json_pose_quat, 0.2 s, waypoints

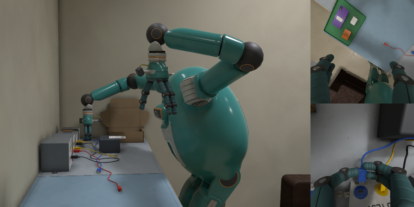R 508 -433 795, -1 14 -99, -5 99 14, 8, tips 0 -14 128, 12 9 129, -12 13 131. L 265 471 1092, 0 0 -100, 50 -87 0, 126, tips 0 75 145, 12 -74 147, -12 -74 147. Base. Camera 454 1600 1224, -16 -98 -10, -99 16 1
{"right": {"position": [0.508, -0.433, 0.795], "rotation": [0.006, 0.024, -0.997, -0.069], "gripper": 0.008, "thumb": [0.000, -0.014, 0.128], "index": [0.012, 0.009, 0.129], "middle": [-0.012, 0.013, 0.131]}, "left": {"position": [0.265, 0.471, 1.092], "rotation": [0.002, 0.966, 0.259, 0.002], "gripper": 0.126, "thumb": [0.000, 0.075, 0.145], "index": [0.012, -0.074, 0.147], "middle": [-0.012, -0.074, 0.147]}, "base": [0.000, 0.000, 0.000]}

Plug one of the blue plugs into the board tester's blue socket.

{"right": {"position": [0.511, -0.433, 0.796], "rotation": [0.005, 0.024, -0.998, -0.064], "gripper": 0.000, "thumb": [0.000, 0.008, 0.112], "index": [0.012, -0.008, 0.118], "middle": [-0.012, -0.008, 0.117]}, "left": {"position": [0.266, 0.472, 1.092]}}
